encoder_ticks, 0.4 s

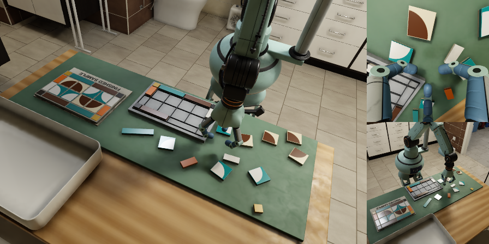R joints -7 28 101 -2 44 9, 477 62 901, -2 -1 -100, 100 0 -2, 45, tips 0 -31 132, 26 16 132, -26 15 132. Torso joints 260. Base. Camera 1032 128 1516, -65 -23 -72, -42 90 9
1965,2367,3196,2025,2544,2149,45,0,-31,132,26,16,132,-26,15,132,260,0,0,2048

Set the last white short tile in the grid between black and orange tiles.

1923,2444,3090,2021,2562,2198,46,0,-31,133,26,16,133,-26,15,133,260,0,0,2048
